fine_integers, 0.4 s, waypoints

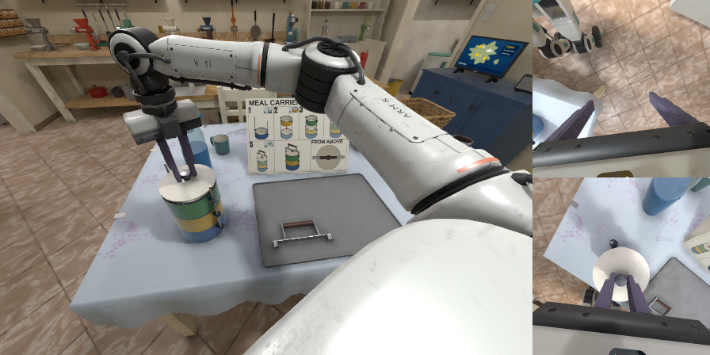R 551 -109 991, 0 0 -100, -2 -100 0, 27. L 400 401 1008, 0 0 -100, 0 100 0, 128. Base. Head -37 42. Camera 137 -50 1306, 59 -45 -67, -60 -80 0
55140,-10886,99074,31371,-254,-47,2663,40040,40063,100800,29,-31414,11,12800,0,0,0,-6474,7326

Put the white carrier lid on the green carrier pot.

55137,-10884,98383,31375,-260,-52,27,40032,40062,100803,28,-31416,8,12800,-16,1,-1,-6458,7327
